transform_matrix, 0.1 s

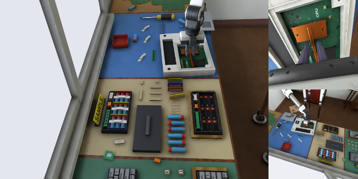R 682 67 804, 1 0 -100, -100 -7 -1, 21. Base. Camera 813 1228 1679, 11 -71 -69, -99 -7 -8
matrix: 0.068 -0.998 0.007 0.682 -0.998 -0.068 0.004 0.067 -0.004 -0.008 -1.000 0.804; gripper: 0.021
base: 0.000 0.000 0.000

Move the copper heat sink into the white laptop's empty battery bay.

matrix: 0.067 -0.998 0.007 0.682 -0.998 -0.067 0.005 0.067 -0.005 -0.007 -1.000 0.798
